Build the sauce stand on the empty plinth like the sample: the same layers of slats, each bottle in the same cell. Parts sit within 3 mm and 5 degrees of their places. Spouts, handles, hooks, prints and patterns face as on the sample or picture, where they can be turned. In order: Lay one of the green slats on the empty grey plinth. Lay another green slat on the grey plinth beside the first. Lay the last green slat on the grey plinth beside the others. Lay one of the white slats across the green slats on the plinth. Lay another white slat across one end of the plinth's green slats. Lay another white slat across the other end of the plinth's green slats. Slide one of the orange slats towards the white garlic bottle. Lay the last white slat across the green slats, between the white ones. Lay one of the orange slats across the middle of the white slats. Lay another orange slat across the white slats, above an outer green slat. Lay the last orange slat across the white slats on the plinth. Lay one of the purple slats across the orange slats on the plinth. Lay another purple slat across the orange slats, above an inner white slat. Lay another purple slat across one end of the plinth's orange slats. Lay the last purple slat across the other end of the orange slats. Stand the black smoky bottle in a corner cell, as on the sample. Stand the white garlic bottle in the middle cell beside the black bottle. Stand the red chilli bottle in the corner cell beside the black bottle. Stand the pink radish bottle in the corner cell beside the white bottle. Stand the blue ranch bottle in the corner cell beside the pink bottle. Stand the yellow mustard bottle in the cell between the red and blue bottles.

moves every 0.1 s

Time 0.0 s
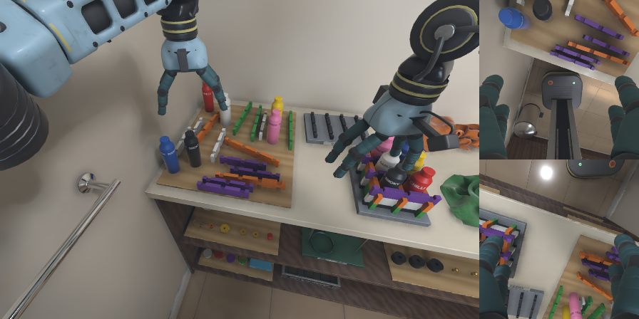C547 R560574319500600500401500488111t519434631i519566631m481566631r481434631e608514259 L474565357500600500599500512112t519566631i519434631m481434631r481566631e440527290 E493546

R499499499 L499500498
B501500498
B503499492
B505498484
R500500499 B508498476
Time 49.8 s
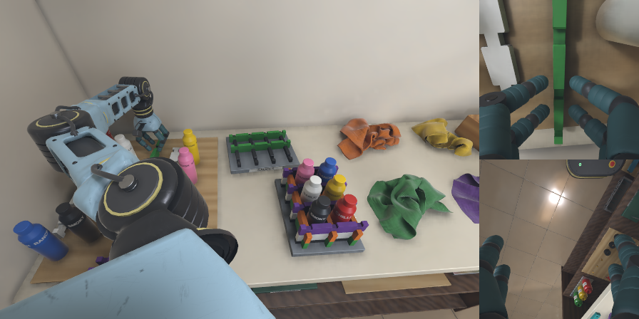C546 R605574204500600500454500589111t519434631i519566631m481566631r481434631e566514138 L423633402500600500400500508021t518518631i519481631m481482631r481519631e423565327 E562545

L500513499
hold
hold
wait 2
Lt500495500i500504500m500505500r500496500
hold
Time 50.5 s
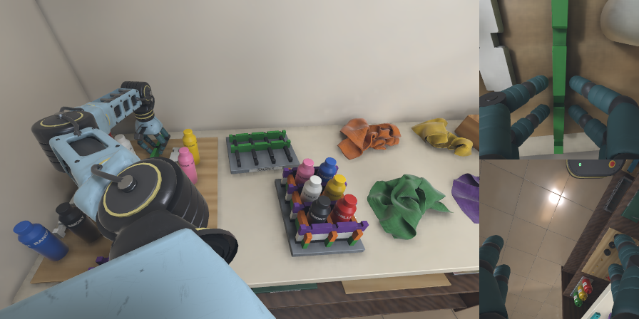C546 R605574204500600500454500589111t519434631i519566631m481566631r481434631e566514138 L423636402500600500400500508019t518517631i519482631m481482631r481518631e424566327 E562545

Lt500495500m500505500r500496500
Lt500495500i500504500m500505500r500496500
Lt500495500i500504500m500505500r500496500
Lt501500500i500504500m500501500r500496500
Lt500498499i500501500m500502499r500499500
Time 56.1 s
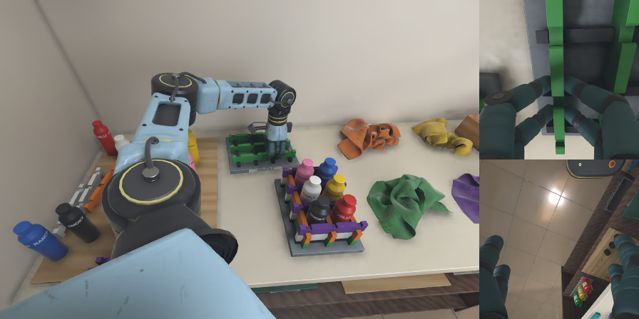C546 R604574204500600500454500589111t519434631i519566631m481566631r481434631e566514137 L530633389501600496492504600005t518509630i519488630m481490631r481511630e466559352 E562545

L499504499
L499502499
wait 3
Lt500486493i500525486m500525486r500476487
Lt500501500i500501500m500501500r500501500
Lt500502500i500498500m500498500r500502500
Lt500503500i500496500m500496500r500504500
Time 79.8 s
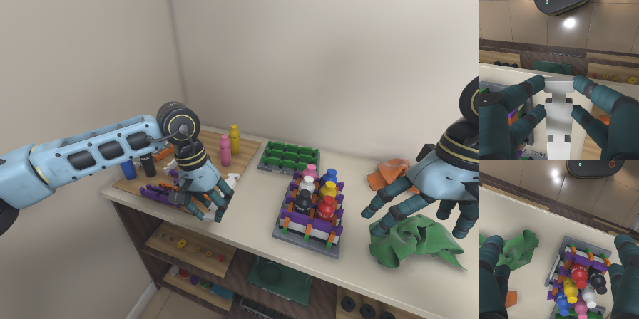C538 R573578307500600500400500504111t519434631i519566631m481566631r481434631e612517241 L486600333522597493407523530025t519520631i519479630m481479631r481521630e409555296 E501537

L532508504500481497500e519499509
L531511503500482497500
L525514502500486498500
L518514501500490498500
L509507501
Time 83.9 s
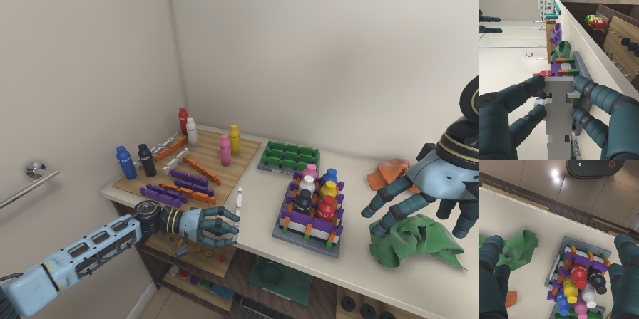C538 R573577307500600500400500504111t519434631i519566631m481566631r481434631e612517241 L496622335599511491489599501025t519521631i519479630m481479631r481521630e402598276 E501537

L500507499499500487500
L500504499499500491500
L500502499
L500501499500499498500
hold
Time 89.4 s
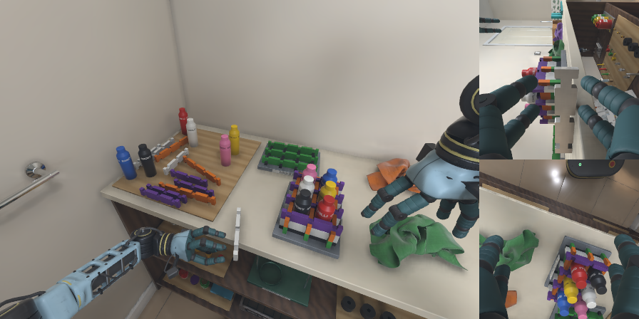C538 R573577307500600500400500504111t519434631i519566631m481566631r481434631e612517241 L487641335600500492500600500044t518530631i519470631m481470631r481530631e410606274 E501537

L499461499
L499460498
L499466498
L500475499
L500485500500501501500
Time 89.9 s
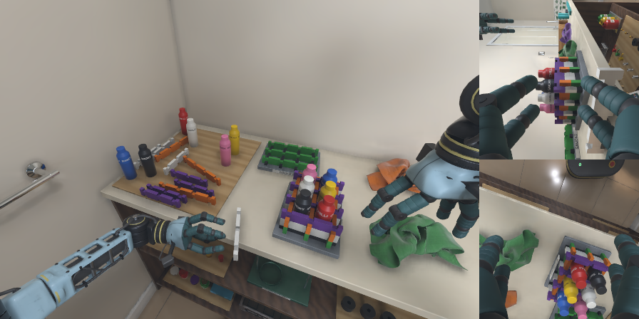C538 R573577307500600500400500504111t519434631i519566631m481566631r481434631e612517241 L487626335600501492499600500044t518530631i519470631m481470631r481530631e402602273 E501537

L501492501500501504500
L502495503501500509500
L502495505501500514500
L503495506502500518500
L503494507502500521500
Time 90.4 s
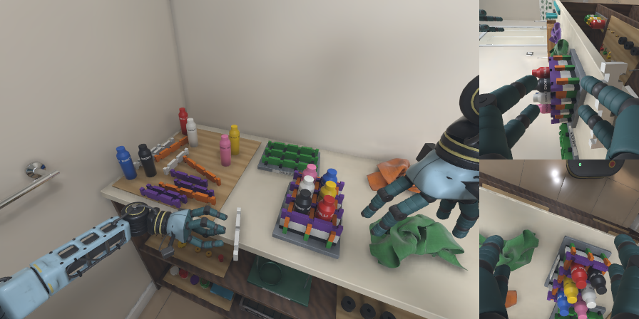C538 R573577307500600500400500504111t519434631i519566631m481566631r481434631e612517241 L488624337599515492485599501044t518530631i519470631m481470631r481530631e400597275 E501537

L503494507502500521500
L504494508502500521500
L504494507501500520500
L504494507501500520500
L503494507502500520500
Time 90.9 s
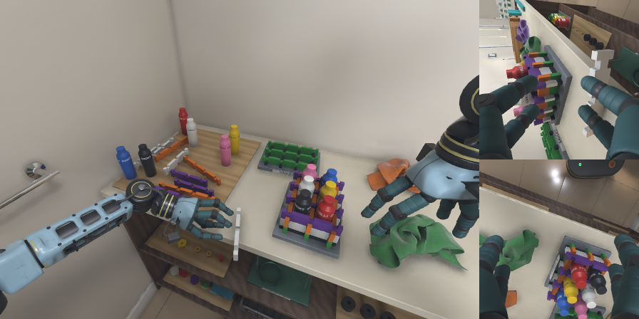C538 R573577307500600500400500504111t519434631i519566631m481566631r481434631e612517241 L489622340590544492456590503044t518530631i519470631m481470631r481530631e398587281 E501537

L504494507502500520500
L504494507502500521500
L504494508502500522500
L505494508502500523500
L505494508502500523500
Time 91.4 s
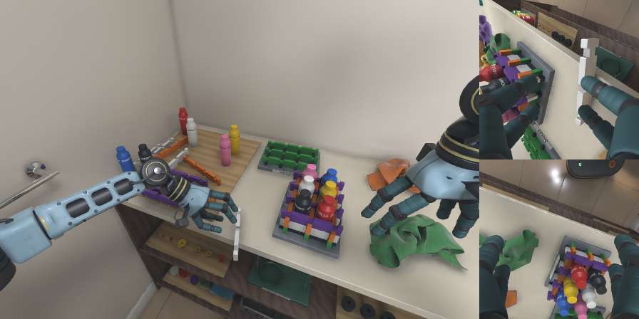C538 R573577307500600500400500504111t519434631i519566631m481566631r481434631e612517241 L491621344572569494431572506044t518530631i519470631m481470631r481530631e402577289 E501537

L505494508502500523500
L505494509502499523500
L505494509502499524500
L505495509502500524500
L505495508502500524500
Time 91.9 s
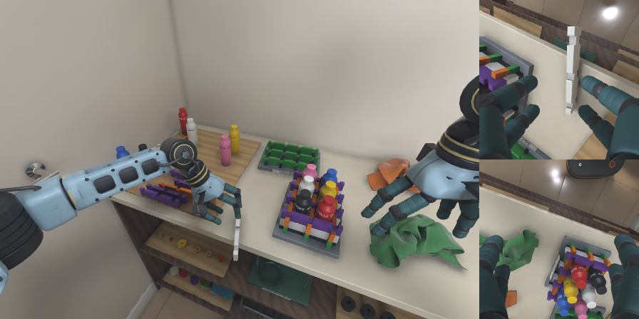C538 R573577307500600500400500504111t519434631i519566631m481566631r481434631e612517241 L492619348544589496411545507044t518530631i519470631m481470631r481530631e413568297 E501537

L505495508502500524500
L505494508502500523500
L505494508502500523500
L505495507502500520500
L504496505502499517500
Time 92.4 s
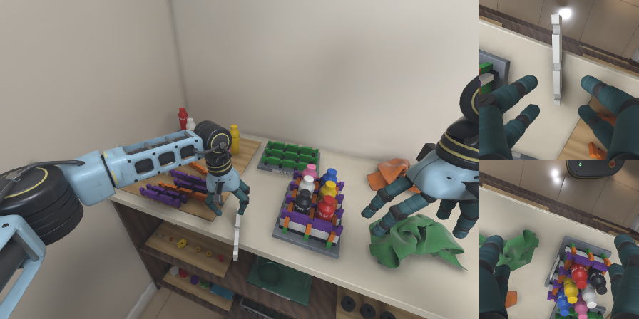C538 R573577307500600500400500504111t519434631i519566631m481566631r481434631e612517241 L494618352513599498401513508044t518530631i519470631m481470631r481530631e429560303 E501537

L503497503502500513500
L501497502501500509500
hold
hold
hold
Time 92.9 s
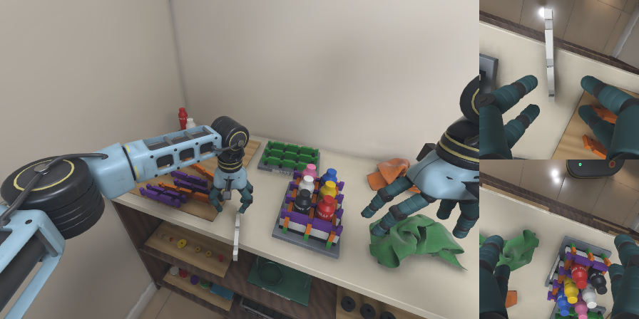C538 R573577307500600500400500504111t519434631i519566631m481566631r481434631e612517241 L495617353500600500400500508044t518530631i519470631m481470631r481530631e436558303 E501537

hold
L502503496t500489500i500511500m500511500r500489500
L505508493t500494499i500510498m500510498r500491499
L509518489t500497500i500503500m500504500r500497500
L510527487t500496500i500504500m500505500r500496500
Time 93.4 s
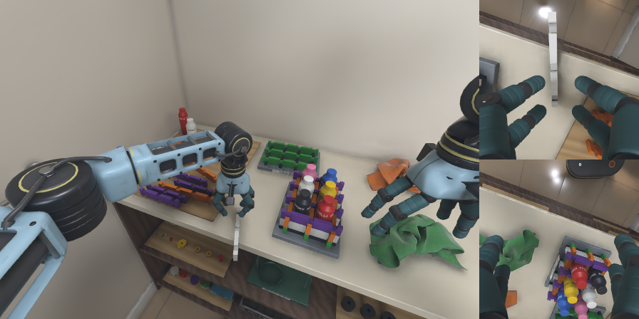C538 R573577307500600500400500504111t519434631i519566631m481566631r481434631e612517241 L497621351500600500400500508030t518524631i519477630m481477631r481523630e437559303 E501537

L508534488i500503501m500503501r500497501
L505534492
L501528496t500494498i500510497m500510497r500491497
L500519498t500485494i500522491m500523490r500478491
L499510499t500500501i500499501m500499501r500500501
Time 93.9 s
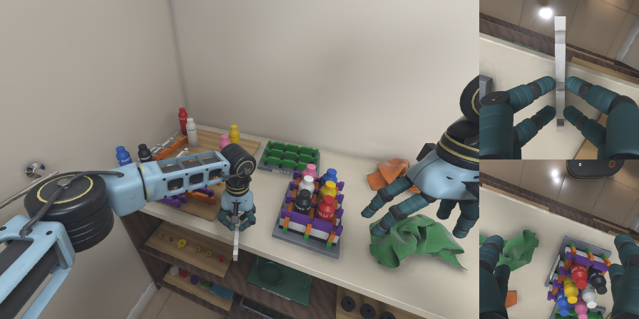C538 R573577307500600500400500504111t519434631i519566631m481566631r481434631e612517241 L499633349500600500400500508002t518511628i519492627m481493627r481509627e438565303 E501537

Li500493503m500492503
L499501499t500508503
hold
Lr500502500
hold
L498502499
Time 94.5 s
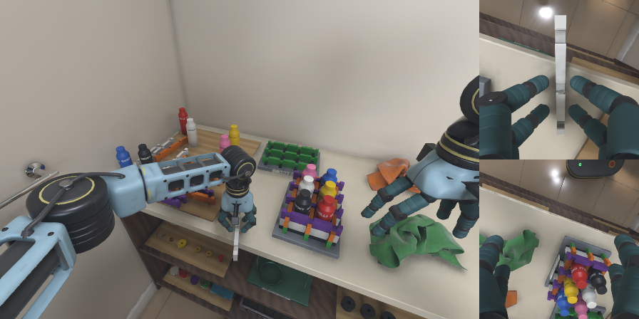C538 R573577307500600500400500504111t519434631i519566631m481566631r481434631e612517241 L499633349500600500400500508021t518519631i519482631m481481631r481518631e439565303 E501537

L498505498500499500500
L497511499500498500500
L498516499
L498517499
L499514499
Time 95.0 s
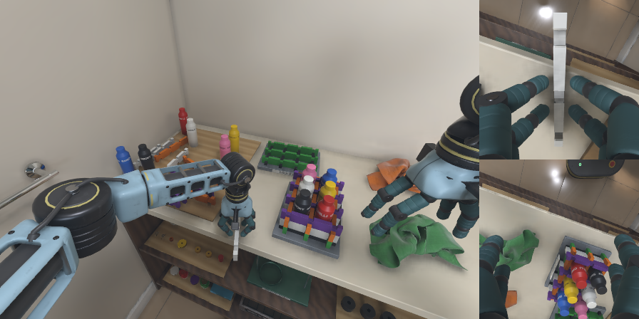C538 R573577307500600500400500504111t519434631i519566631m481566631r481434631e612517241 L498639349500600499400500507021t518519631i519482631m481481631r481519631e439568303 E501537

L499510499
L499505499
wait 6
L498499499
hold
hold
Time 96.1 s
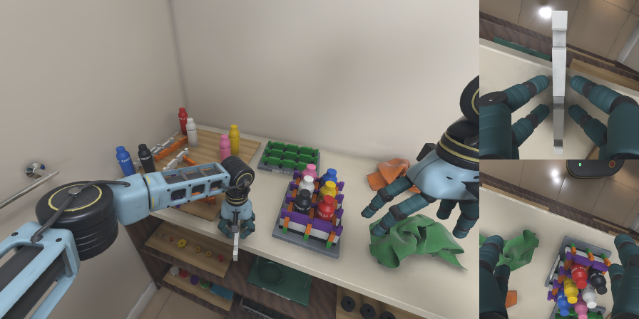C538 R573577307500600500400500504111t519434631i519566631m481566631r481434631e612517241 L498641349500600500400500507021t518519631i519482631m481481631r481519631e439569303 E501537

L499499499
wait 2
Lt500495500i500505500m500505500r500495500
hold
Lt500495500i500505500m500505500
Lt500495500i500505500m500505500r500495500
Lt500495500i500505500m500505500r500495500
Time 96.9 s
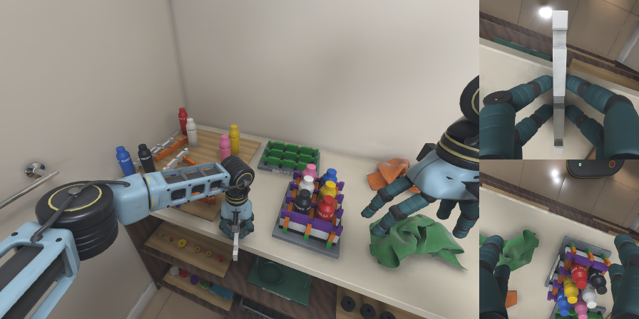C538 R573577307500600500400500504111t519434631i519566631m481566631r481434631e612517241 L498641349500600500400500507010t518513631i519487631m481486631r481514631e440569303 E501537

Lt501500500i500501500m500506500r500495500
Lt500489494i500518491m500518491r500483492
Lt500477487i500534478m500533478r500468479
Lt500470480i500543465m500543464r500458465
Lm500542465
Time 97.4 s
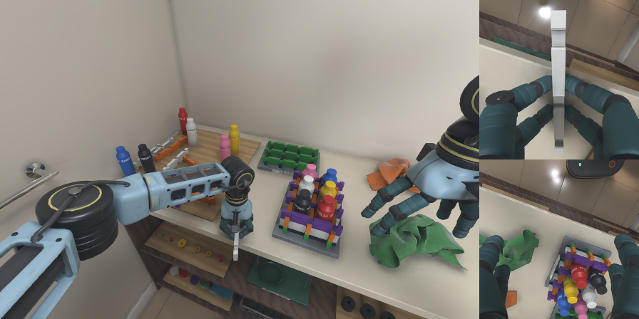C538 R573577307500600500400500504111t519434631i519566631m481566631r481434631e612517241 L498641349500600500400500507005t519510630i519489631m481489631r481510631e439569303 E501537

hold
Lt500473482
L499496499
L499490499
L499478499
L499464499
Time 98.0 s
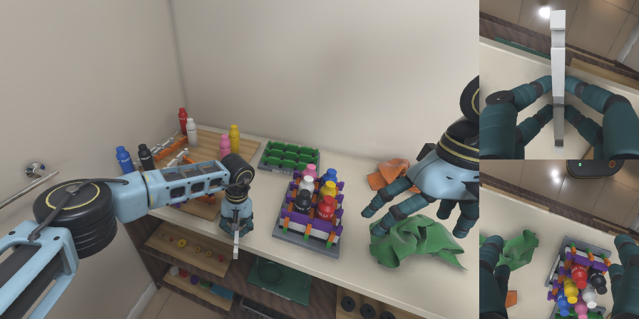C538 R573577307500600500400500504111t519434631i519566631m481566631r481434631e612517241 L498638349500600500400500506005t519510629i519489631m481489631r481510630e439567303 E501537

L499450498
L499440498
L499434499
L499433499
L499436499
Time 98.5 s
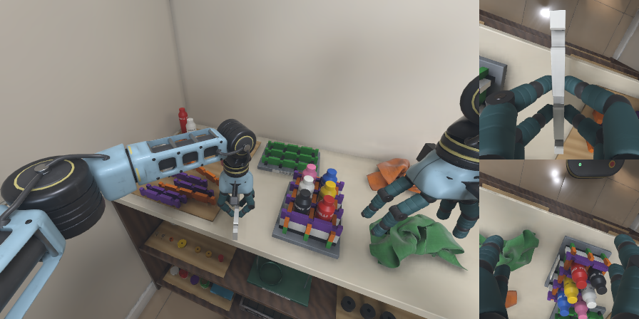C538 R573577307500600500400500504111t519434631i519566631m481566631r481434631e612517241 L498614349500600500400500507005t519510629i519489631m481489631r481510630e437556303 E501537

L499444499500500500500
L499456498
L499469498t499473483i500542465
L499482498
L499491499
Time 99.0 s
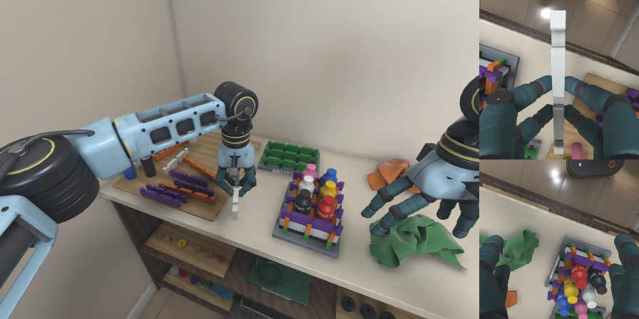C538 R573577307500600500400500504111t519434631i519566631m481566631r481434631e612517241 L498596349500600500400500507005t518510629i519489631m481489631r481510630e437548303 E501537

hold
hold
hold
hold
B501502495
B503505487
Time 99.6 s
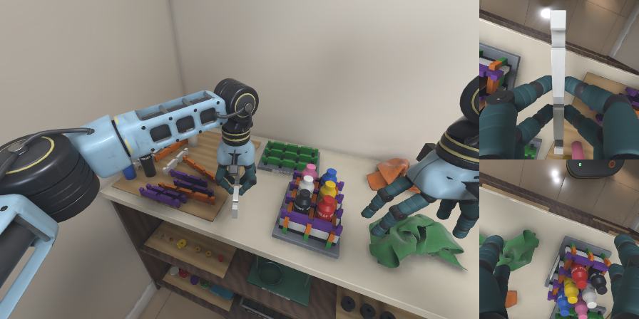C538 R573577307500600500400500504111t519434631i519566631m481566631r481434631e611517241 L498595349500600500400500506005t518510629i519489631m481489631r481510630e437548303 E501537

B506508478
Lt500474484m500542464 B509511470
B511514462
B513516454
B515518447
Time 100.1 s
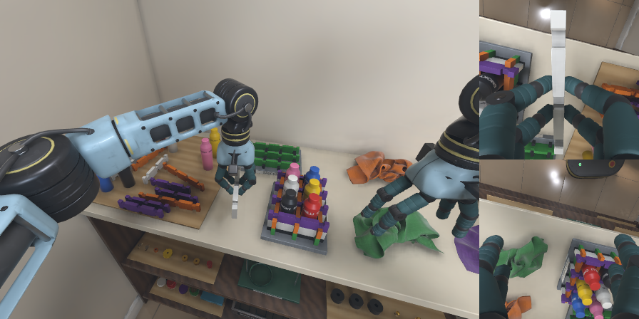C538 R573577307500600500400500504111t519434631i519566631m481566631r481434631e612517241 L498595349500600500400500506005t518510629i519489631m481489631r481510630e438548303 E501537

B518521440
B519523434
B521525429
B522526425
B523527422
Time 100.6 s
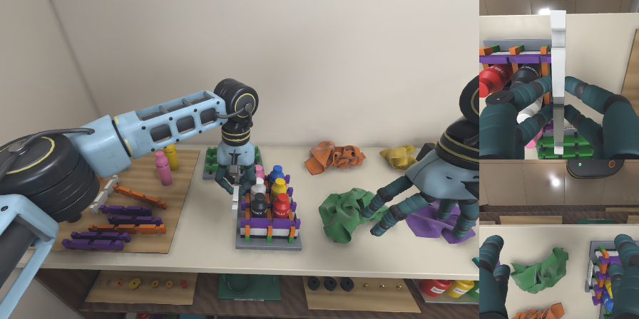C538 R573577307500600500400500504111t519434631i519566631m481566631r481434631e612517241 L498595349500600500400500506005t518510629i519489631m481489631r481510630e438548303 E501537

B523527420
B524527419
B524528419
B524528420
B523527422
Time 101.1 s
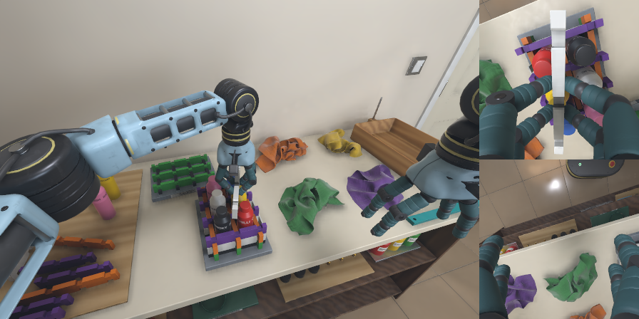C538 R573577307500600500400500504111t519434631i519566631m481566631r481434631e612517241 L498595349500600500400500506005t518510629i519489631m481489631r481510630e438548303 E501537

B522525425
B521524429
B519523433
B517522439
B515519445
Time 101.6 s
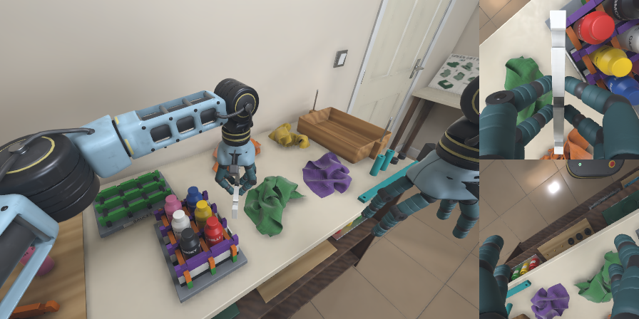C538 R573577307500600500400500504111t519434631i519566631m481566631r481434631e612517241 L498595349500600500400500507005t518510629i519489631m481489631r481510630e438548302 E501537

B514517452
B512514460
B509511469
Lt500474485m500542463 B506508477
B504505485
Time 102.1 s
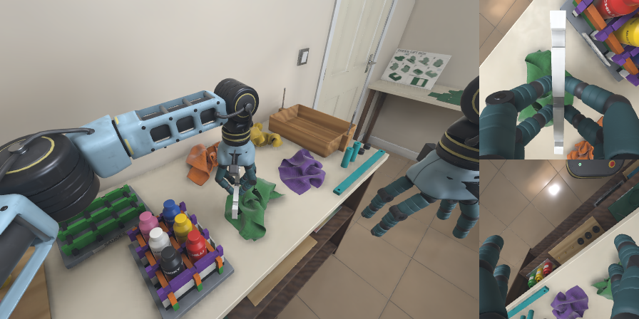C538 R573577307500600500400500504111t519434631i519566631m481566631r481434631e612517240 L498595349500600500400500507005t518510629i519489631m481489631r481510630e438548302 E501537

hold
hold
hold
hold
hold
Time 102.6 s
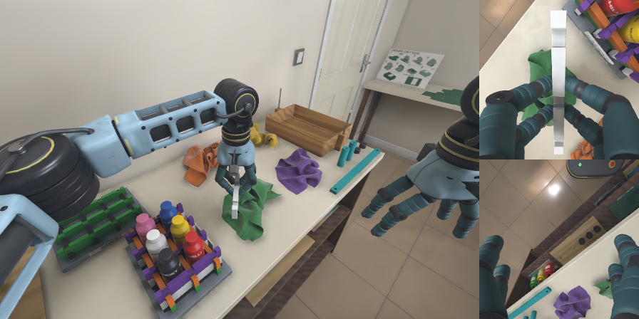C538 R573577307500600500400500504111t519434631i519566631m481566631r481434631e612517241 L498595349500600500400500506005t518510630i519489631m481490631r481510630e437548303 E501537

E502500
E516502
E543506
E577511
E608515
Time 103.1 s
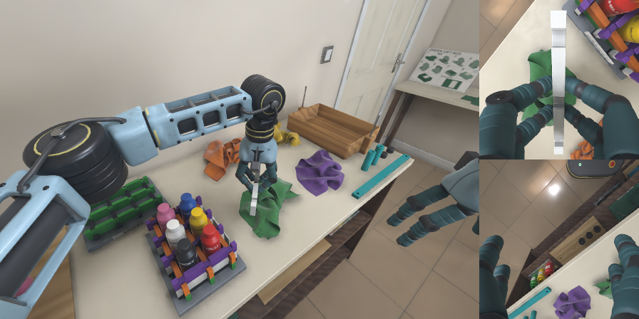C539 R584577295500600500402500519111t519434631i519566631m481566631r481434631e612517224 L516595348500600500402500521005t518510630i519489631m481490631r481510630e449548311 E510538

E630518
E639519
E636519
E620516
E593513
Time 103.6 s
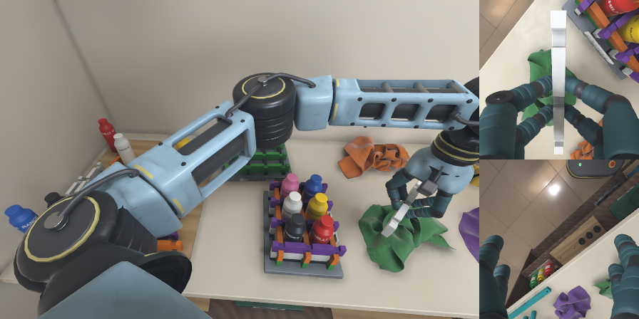C544 R607575225500600500438500578111t519434631i519566631m481566631r481434631e582514152 L590593309500600500440500580005t518510630i519489631m481490631r481510630e515545324 E551543

E557508
hold
hold
hold
Lt500475486r500459465
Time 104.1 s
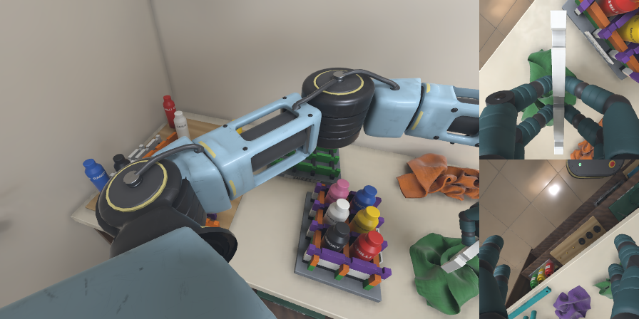C546 R604574204500600500454500589111t519434631i519566631m481566631r481434631e565514138 L604592290500600500457500590005t518510630i519489631m481490631r481510630e533545320 E562545

hold
hold
L495499506500499500500
L491499514500497500500
L485499528500493500500
L478499540500490500500
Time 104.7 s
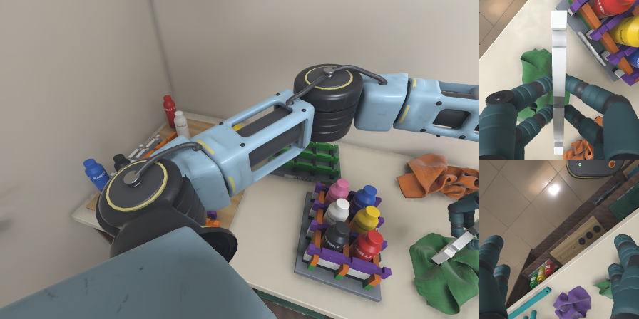C546 R604574204500600500454500589111t519434631i519566631m481566631r481434631e565514138 L601592296500600500452500588005t518510630i519489630m481490631r481510630e531545323 E562545

L473499551500488500500
L469500557500487500500
L467500561500486500500
L467500562500485500500
L466499563500485501500
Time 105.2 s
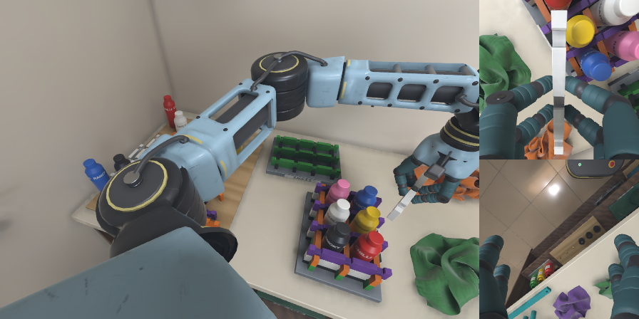C546 R604574204500600500454500589111t519434631i519566631m481566631r481434631e565514138 L589592320501600500436501577005t518510630i519489630m481490631r481510630e516546339 E562545

L466499563500485501500
L467499563500485501500
L467500562500485500500
L467501562500485500500
L466502562501485500500
